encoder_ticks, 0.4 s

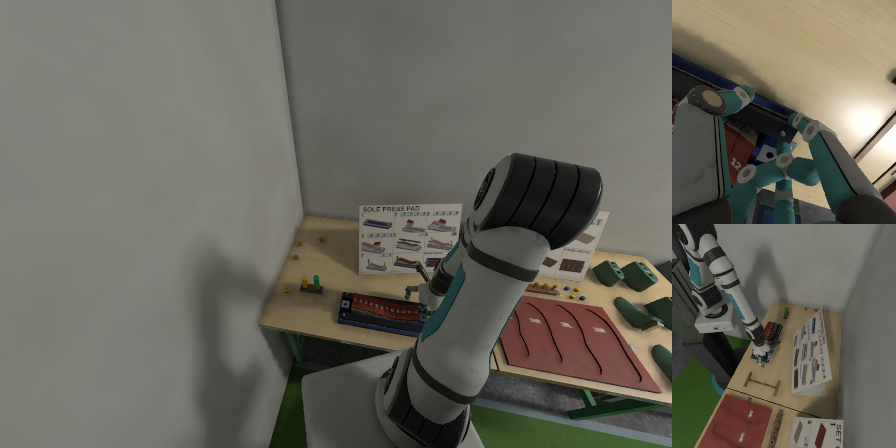R joints 43 22 139 7 16 90, 323 -237 845, 7 -2 -100, -77 -64 -4, 80, tips 0 -66 146, 22 -7 154, 38 52 146, -8 11 149, 20 7 93. Torso joints 683. Base. Camera 22 166 1634, 70 -16 -69, -23 -97 0
2543,2295,3628,2129,2231,3075,80,0,-66,146,22,-7,154,38,52,146,-8,11,149,20,7,93,683,0,0,2048

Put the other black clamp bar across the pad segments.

2543,2295,3628,2131,2230,3074,77,0,-65,146,20,-5,152,38,53,146,-7,11,148,20,7,93,683,0,0,2048
